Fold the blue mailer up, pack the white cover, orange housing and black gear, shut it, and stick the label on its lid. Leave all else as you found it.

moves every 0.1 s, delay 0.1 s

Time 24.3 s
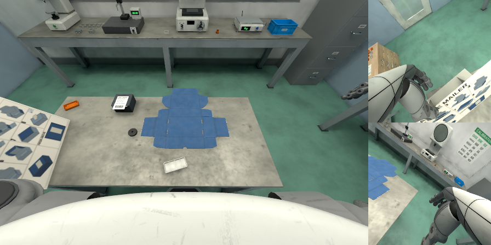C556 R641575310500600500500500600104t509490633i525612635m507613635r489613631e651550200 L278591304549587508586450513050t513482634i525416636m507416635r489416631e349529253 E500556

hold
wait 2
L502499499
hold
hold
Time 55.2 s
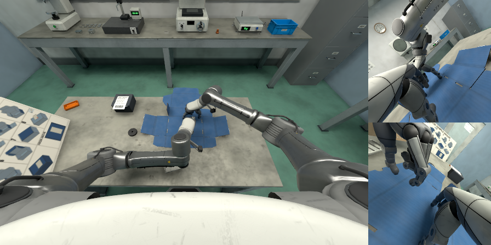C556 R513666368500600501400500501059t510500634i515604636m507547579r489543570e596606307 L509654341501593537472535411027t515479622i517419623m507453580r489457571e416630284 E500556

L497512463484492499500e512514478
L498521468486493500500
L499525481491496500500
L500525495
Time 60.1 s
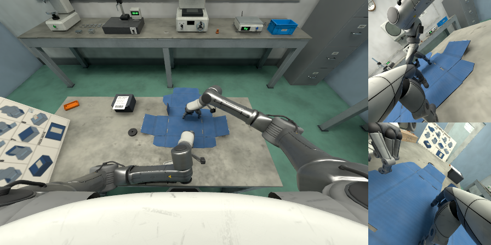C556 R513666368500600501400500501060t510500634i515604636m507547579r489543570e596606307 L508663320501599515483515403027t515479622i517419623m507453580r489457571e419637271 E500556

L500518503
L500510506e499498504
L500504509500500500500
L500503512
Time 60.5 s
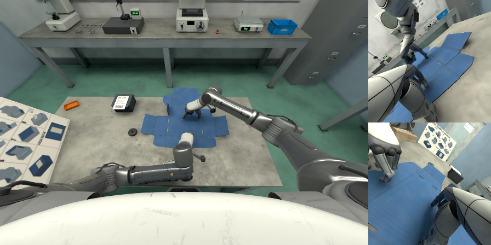C556 R513666369500600502400500501060t510500634i514605636m507547579r489543570e596606307 L508669322500599510485510402028t515480621i517419623m507453580r489457571e420638270 E500556

L500503512
L499503508t500499502
L499502506t501495502
L498498504t501493502
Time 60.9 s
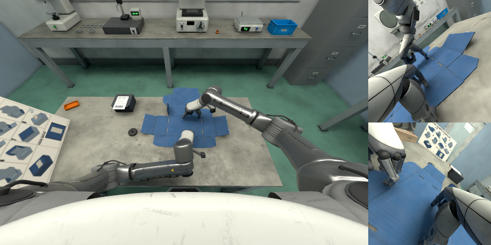C556 R512666369500600502400500501060t510500634i514605636m507547579r489543570e595606308 L508669325500600509485509402033t514485621i517419623m507453580r489457571e420637273 E500556

L498495503t501491501
L499490502506502500500t502490500
L500485502511505500500t502489499
L500482503515507501500t502488498e488494508
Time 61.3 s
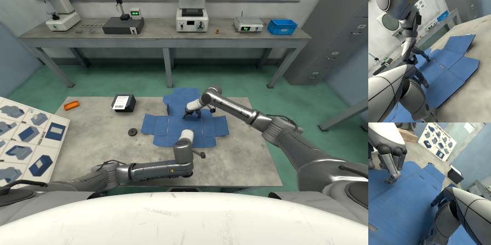C556 R512666369500600502400500501060t510500634i514605636m507547579r489543570e595606307 L508665325500599514483514402033t514485624i517419623m507453580r489457571e420637273 E500556

L501481505517508502500t502487497e487492510
L502481508518509502500t503485497e488491511
L502481511518509503500t503483496
L502484510517509503500t500501500
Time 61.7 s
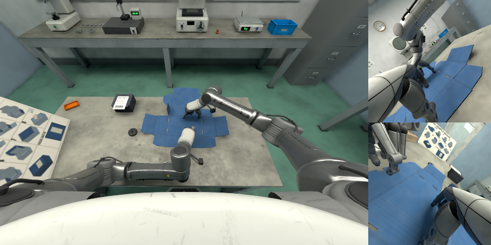C556 R513666369500600502400500501060t510500634i514605636m507547579r489543570e596606307 L509658327501594535473534410024t515476622i517419623m507453580r489457571e416634276 E500556

L502486511517508503500t499507501
L501489514515507503500
L502493517512505503500e494489516
L501497520507503502500
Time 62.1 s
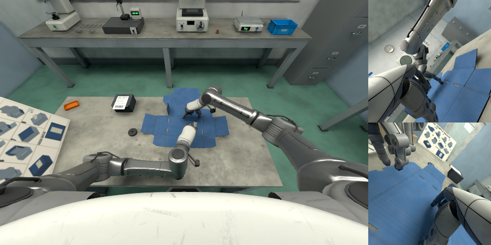C556 R513666369500600502400500501060t510500634i514605636m507547579r489543570e596606307 L509651334501582558461554425026t515478622i517419623m507453580r489457571e412631280 E500556

L500500521t500501500
L501500514
hold
hold
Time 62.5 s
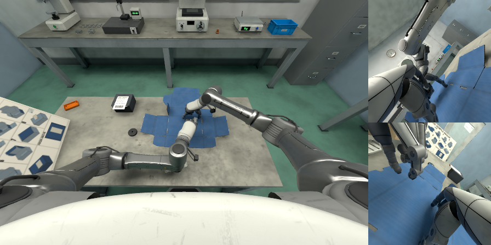C556 R513666368500600501400500501060t510500634i514605636m507547579r489543570e596606307 L510651341501579561459556428027t515479622i517419623m507453580r489457571e411628285 E500556

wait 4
L500501500
hold
hold
hold
L488500498497506502500
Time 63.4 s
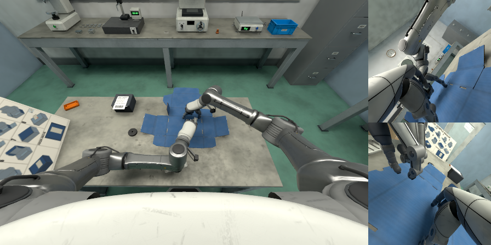C556 R513666368500600502400500501060t510500634i514605636m507547579r489543570e596606307 L510651341501579561459556428027t515479622i517419623m507453580r489457571e411628285 E500556

L477499496493512503500e460477508
L471499496491515504500e453468511
L472499496491515504500e455465510
L472499496491515505500e457462508
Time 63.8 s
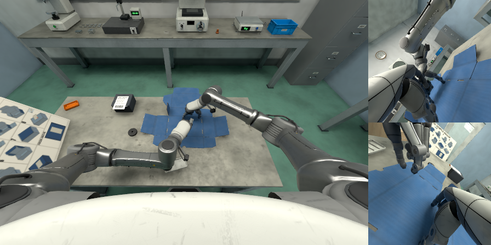C556 R513666368500600502400500501060t510500634i514605636m507547579r489543570e596606307 L502651339506584554447548431027t515479622i517419623m507453580r489457571e398620287 E500556

L473498496491514505500e460459507
L473498496491514504500e463456507
L473499495491515504500
L473499496491515504500
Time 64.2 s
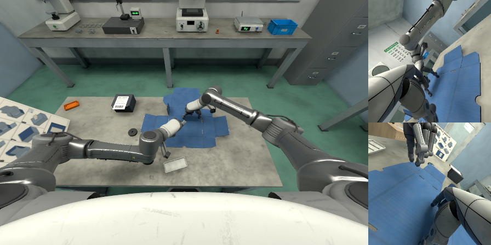C556 R513666368500600502400500501060t510500634i514605636m507547579r489543570e596606307 L491651336510590541430536439027t515479622i517419623m507453580r489457571e381603290 E500556

L473500496491515505500
L474501496491515504500
L476502496491516504500
L476505496492516504500
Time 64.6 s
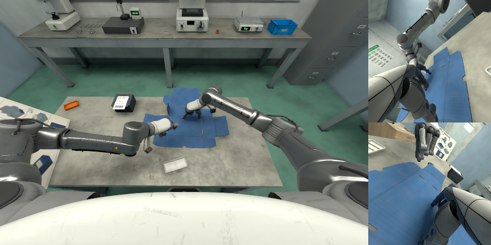C556 R513666368500600502400500501060t510499634i514604636m507547579r489543570e596606307 L479651333512595528415524453027t515479622i517419623m507453580r489457571e370584292 E500556

L477506496492516503500
L478508496493516503500
L479509497493516503500
L480510497493516502500
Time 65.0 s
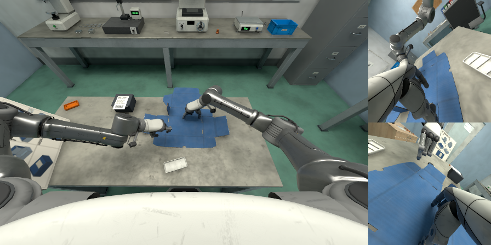C556 R513666368500600502400500501060t510499634i514604636m507547579r489543570e596606307 L470654331512598516406517469027t515479622i517419623m507453580r489457571e366568295 E500556

L481511497494517502500
L481512496494517503500
L482513497494516503500
L490517498496510502500
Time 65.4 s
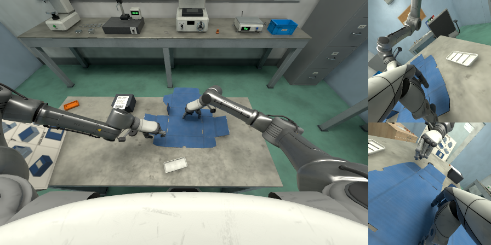C556 R513666368500600502400500501060t510499634i514604636m507547579r489543570e596606307 L461659328512599504401512495027t515479622i517419623m507453580r489457571e370555303 E500556

L498521500
L502521500
L503516501
L506509500
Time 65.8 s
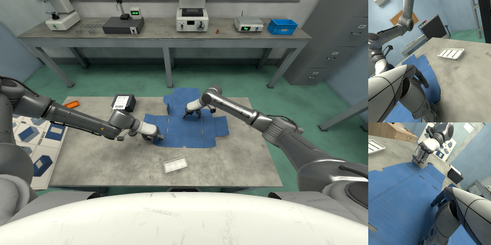C556 R513666368500600502400500501060t510499634i514604636m507547579r489543570e596606306 L458667327511599499401511503027t515479622i517419623m507453580r489457571e374557307 E500556

L509503500
L512502499
L512502500
L509501500
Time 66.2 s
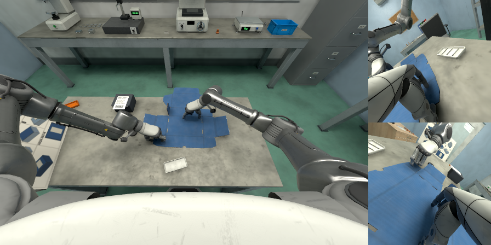C556 R513666368500600502400500501060t510499634i514604636m507547579r489543570e596607307 L461669327510599499401510503029t515481621i517419623m507453580r489457571e376559309 E500556

Lt501495501
L504500501t501493501
L503498501t501491501
L503497501t502490501
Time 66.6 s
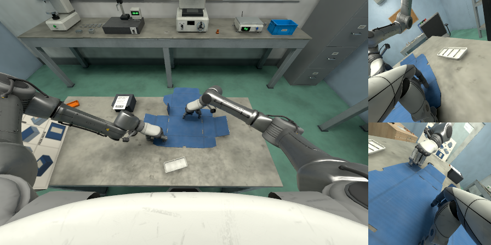C556 R513666369500600502400499501060t510499634i514604636m507547579r489543570e596607307 L463668327509600499400510503033t514485622i517419623m507453580r489457571e377559309 E500556

L503496501500501498500t502489500
L503493501500501493500t502488499
L503490501500500488500t502487498
L502488500500500485500t502486498
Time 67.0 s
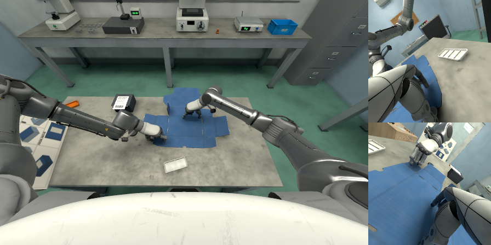C556 R513666368500600502400499501060t510499634i514604636m507547579r489543570e596606307 L463667327512599499401512503033t514485624i517419623m507453580r489457571e375560307 E500556

L503487500499501484500t503485497
L504486501499501483500t503484497
L506485501500501483500t503484497
L506486501500500484500t500498499
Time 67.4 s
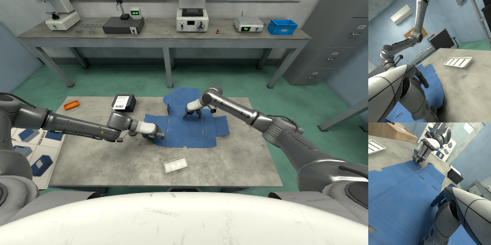C556 R513666368499600502400499501061t510498634i515604636m507547579r489543570e597607307 L464661327535594498406535503024t515476622i517419623m507453580r489457571e369565299 E500556

L506487501500500485500t499507501
L509487500500500488500t498509501
L513488500499500493500
L517492500500500502500t499503500
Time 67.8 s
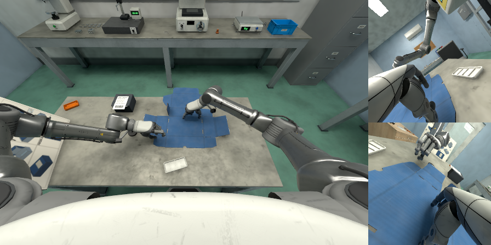C556 R513666368500600502400499501061t510499634i515604636m507547579r489543570e596606307 L467655327554584498416554503024t515476622i517419623m507453580r489457571e366571294 E500556

L518496499500500511500
L513499499500500516500
L506502500501500518500
L502504501501500518500
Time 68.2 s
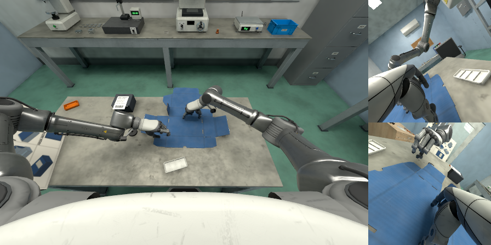C556 R513666368499600501400499501061t510499634i515604636m507547579r489543570e596606307 L473653327543590498410543503027t515479622i517419623m507453580r489457571e369567299 E500556

L500506501501500517500
L500508500500500516500
L500508500500500515500
L500504500500500510500
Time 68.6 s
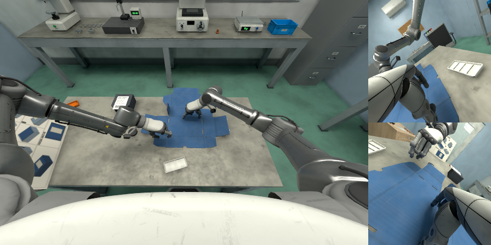C556 R513666368499600501400499501061t510499634i515604636m507547579r489543570e596606307 L472656327519598499402519503027t515479622i517419623m507453580r489457571e376556309 E500556

L500501500
hold
hold
L507498499502493500500
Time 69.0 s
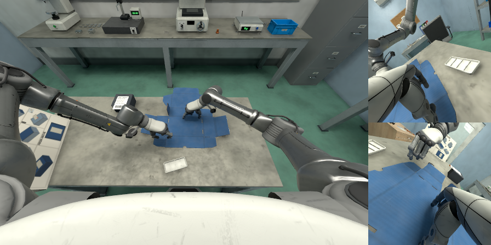C556 R513666368499600501400499501061t510499634i515604636m507547579r489543570e596606306 L471658327511599499401511503027t515479622i517419623m507453580r489457571e379552312 E500556

L512497499504486501500
L513497498504483501500
L514496498505483500500
L514496498505482499500
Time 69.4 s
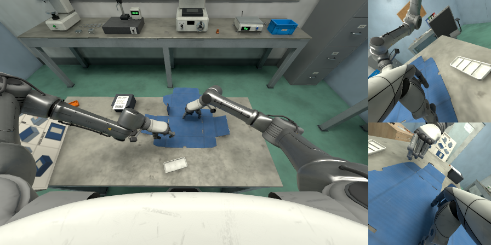C556 R513666368499600502400499501061t510499634i515604636m507547579r489543570e596606307 L475657326509599504401510487027t515479622i517419623m507453580r489457571e376559308 E500556

L514496498505482499500
L514496499505482500500
L514497499505482500500e505531493
L514497498505482500500e509532495
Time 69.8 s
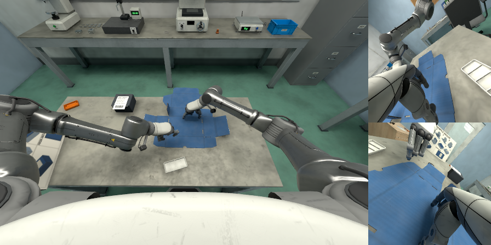C556 R513666368499600502400499501061t510499634i515604636m507547579r489543570e596606307 L480655326507599513408512463027t515479622i517419623m507453580r489457571e373574302 E500556

L515497498504483500500e513534496
L515498498504483499500e517534497
L515500498503482499500e520533499
L516502498502482499500
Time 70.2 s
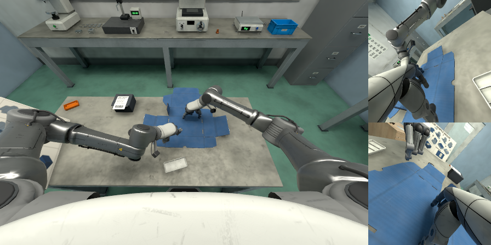C556 R513666368499600501400499501061t510499634i515604636m507547579r489543570e596606307 L486653326504598520421515441027t515479622i517419623m507453580r489457571e378587300 E500556

L516503497501482499500
L516504497501482498500
L516505496500482497500
L517506496499482497500e530532495
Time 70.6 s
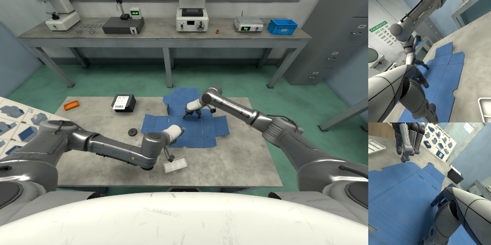C556 R513666368499600501400499501061t510499634i515604636m507547579r489543570e596606307 L492655324501598521439517422027t515479622i517419623m507453580r489457571e388602299 E500556

L517507496498482497500e532530495
L517508497498482497500e532529493
L516508496498482497500e533528490
L516508496499482497500e533526488
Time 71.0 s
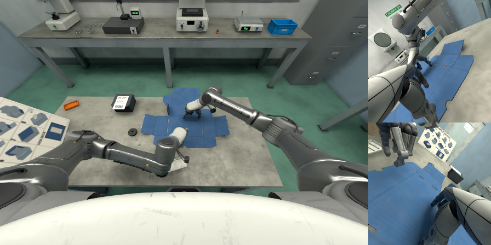C556 R513666368500600501400500501061t510499634i515605636m507547579r489543570e596606307 L499657323500598518463517409027t515479622i517419623m507453580r489457571e401614296 E500556

L516508496499483497500
L514512497498485498500
L511516498498488498500
L507517499500493499500
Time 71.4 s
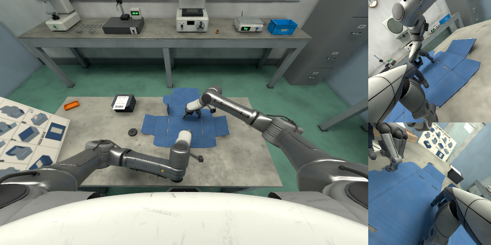C556 R513666368500600502400500501061t510499634i515605636m507547579r489543570e596606307 L505662321500599516487516402027t515479622i517419623m507453580r489457571e414625291 E500556

L502515500500497500500
L500513500e500501499
L500512500
L500507501
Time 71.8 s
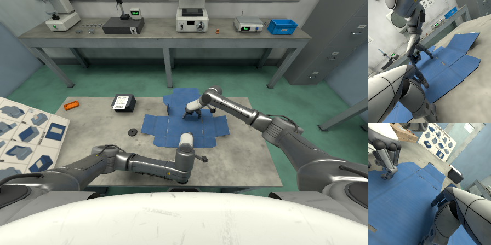C556 R512666368500600502400500501061t510499634i515605636m507547579r489543570e596606307 L507668321500599515494515401027t515479622i517419623m507453580r489457571e417628288 E500556

L500505501t500501502
hold
hold
L499504504499495500500t499502503
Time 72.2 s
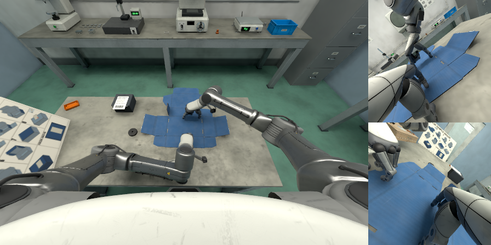C556 R513666369500600502400500501061t510499634i515605636m507547579r489543570e596606307 L507669321501599514494514401026t515478620i517419623m507453580r489457571e417628288 E500556

L499504507498490499500
L499504508499489499500t499501503
L498505508499490499500
L498505507500494500500t500499503
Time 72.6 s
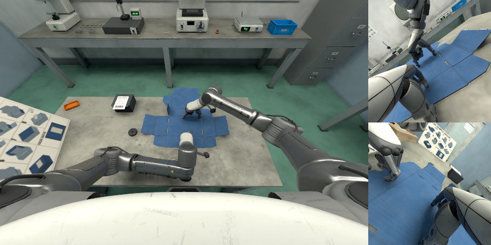C556 R513666369500600502400500501061t510499634i514605636m507547579r489543570e596606307 L507669323501599511507511401029t515481622i517419623m507453580r489457571e420630287 E500556

L499505506
hold
Lt500497502
hold
Lt500496502
Lt501495502
L499504502
L499502502
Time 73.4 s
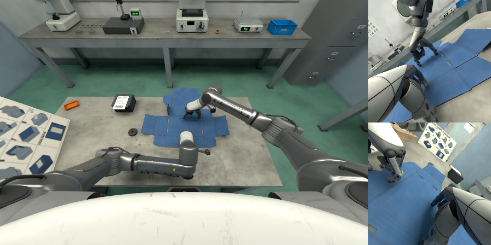C556 R513666369500600502400500500061t510499634i514605636m507547579r489543570e596606308 L507668324501599511510510401029t514482623i517419623m507453580r489457571e422631286 E500556

L499500502t501495501
L499499502502500500500t501495501e498498503
L499497501504500500500t501494500e498498504
L499494501505500500500
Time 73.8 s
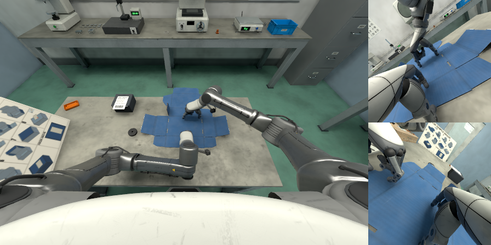C556 R512666369500600502400500501061t510499634i515605636m507547579r489543570e595606307 L507668324501599512510512401029t514481624i517419623m507453580r489457571e422630286 E500556

L499492501506500500500t501494499
L499490501509500500500t501494498
L499488502511501500500
L500487503512502500500t501493497
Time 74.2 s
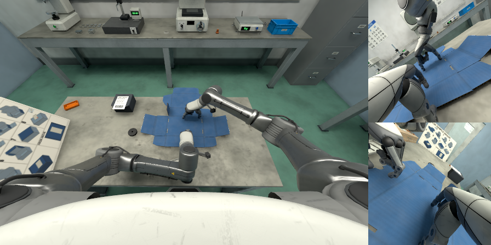C556 R512666369500600502400500501061t510499634i515605636m507547579r489543570e596606307 L506664324501597523510523403029t514481624i517419623m507453580r489457571e421630287 E500556

L501486504512503501500t501497498
L501487503512504501500t500503500e498494509
L500492502508503501500t499504500e498495507
Le499498502
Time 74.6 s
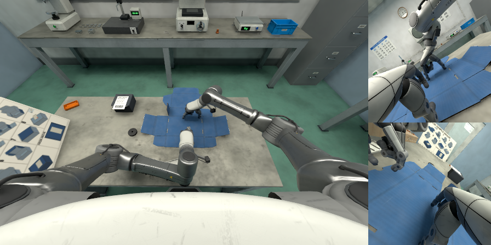C556 R512666368500600501400500501061t510499634i515605636m507547579r489543570e596606307 L507658326501592539505539408025t515477622i517419623m507453580r489457571e421628289 E500556

Lt500502500
hold
L500501499499499500500
L500503493493499500500
L499507487486498499500
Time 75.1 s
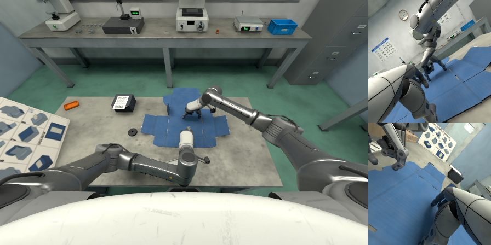C556 R513666368500600501400500501061t510499634i515605636m507547579r489543570e596606307 L507658326501592540505540408027t515479622i517419623m507453580r489457571e421628289 E500556

L498513488484497499500e502506491
L499519492485496500500e502505493
L499520498490498500500
L500517501
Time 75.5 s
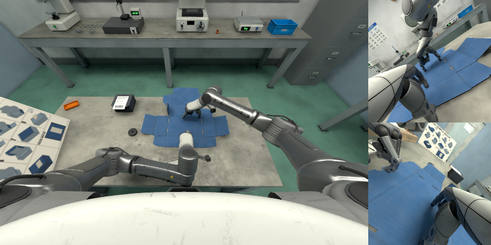C556 R513666368500600502400500501061t510499634i515605636m507547579r489543570e596606307 L506664321500598520509520402027t515479622i517419623m507453580r489457571e421631285 E500556

L500510504499500500500
L500505506
L500502507
L499501508
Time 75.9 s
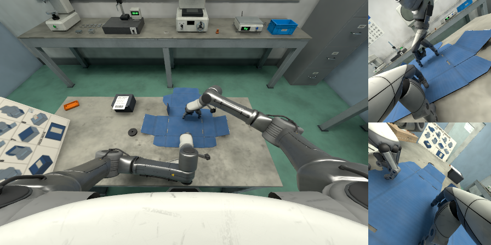C556 R513666368500600502400500501061t510499634i515605636m507547579r489543570e596606307 L506668322500599516510516402027t515479622i517419623m507453580r489457571e421631285 E500556

L499501507t500500501
L500500504502500500500
L500497502507500500500
L500495500511500500500e499499501
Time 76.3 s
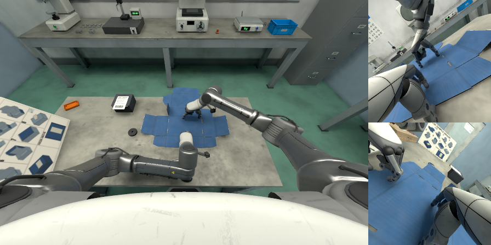C556 R513666369500600502400500501061t510499634i515605636m507547579r489543570e596606307 L506668324501599516510516402029t515481622i517419623m507453580r489457571e421631285 E500556

L499494499514499500500t500497500e500499501
L499493499516500500500t501497500
L500492498516501500500t501496500
L500491499516502500500t501495499e499504494
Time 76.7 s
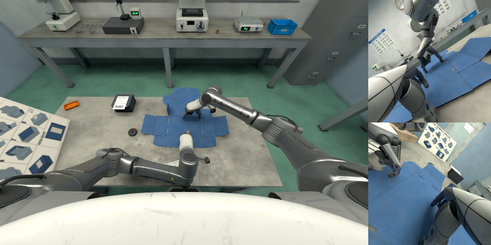C556 R512666369500600502400500501061t510499634i515605636m507547579r489543570e596606307 L506665324501594535510535407030t514482623i517419623m507453580r489457571e421631285 E500556

L501489500515503501500t501494499e498506490
L501488502513504502500t501493499e497505489
L501487505510505503500t502491499e495502493
L502488505508506504500t500499500e495498501
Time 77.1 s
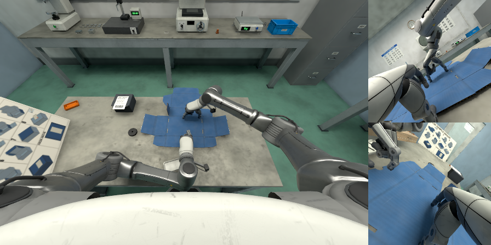C556 R513666369500600502400500501061t510499634i515605636m507547579r489543570e596606307 L507660324501584554505554416027t515479622i517419623m507453580r489457571e420633282 E500556

L501492503505504503500t500502500
hold
Lt500502500
hold
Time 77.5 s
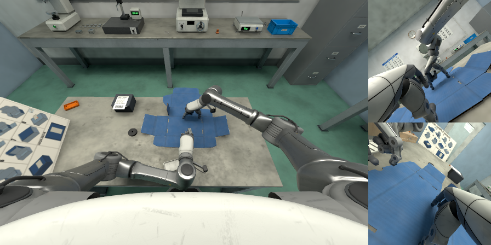C556 R513666368500600501400500501061t510499634i515605636m507547579r489543570e596606307 L507657326501580560498560420026t515479622i517419623m507453580r489457571e419632282 E500556

hold
Lt501492503i500489503m500500506r500500501
Lt505467504i502463503m498489534r500501517
Lt510440495i504442492m497442555r497473551
Lt513430479i511443481m498395531r493417551
Lt510450478i510463478m500395494r493394519
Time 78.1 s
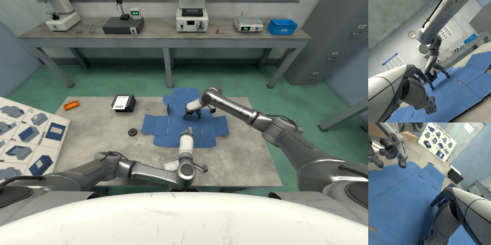C556 R513666368500600501400500501061t510499634i515605636m507547579r489543570e596606307 L507657326501580560498560420022t519450627i518383627m505441617r489457593e419632282 E500556

Lt506474483i508484487m501436474r495418487
Lt502490491m501487491
Li502503504m500509507r499489491
Lt500503500i502511511m500557524r501523514
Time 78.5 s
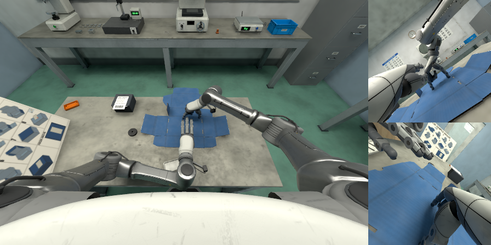C556 R513666368500600502400500501061t510499634i515605636m507547579r489543570e596606307 L507657326501580560498560420042t529400605i528346606m505337614r481350612e419632282 E500556

Lt498510500i502524520m501603496r505583514
Lt498513500i502527519m501601453r508610473
Lt498513498i501521513m500560437r507580436
Lt500505496i500512506
